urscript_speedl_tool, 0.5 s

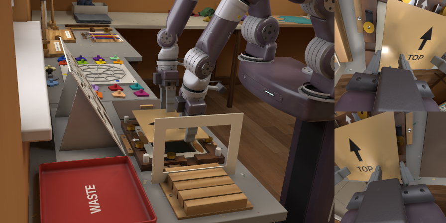R 31 470 1214, 6 97 -22, -28 23 93, 52. L 86 471 1034, -6 97 22, -28 -23 93, 52. Base. Camera 549, 2 37 93, 100 -6 0

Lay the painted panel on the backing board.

speedl(in_tool([0.000, 0.184, -0.059, 0.00, 0.00, 0.00]), a=5) # right
rq_move(118) # right
speedl(in_tool([0.000, 0.191, 0.036, 0.00, 0.00, 0.00]), a=5) # left
rq_move(120) # left
set_base([0.000, 0.000, 0.000])
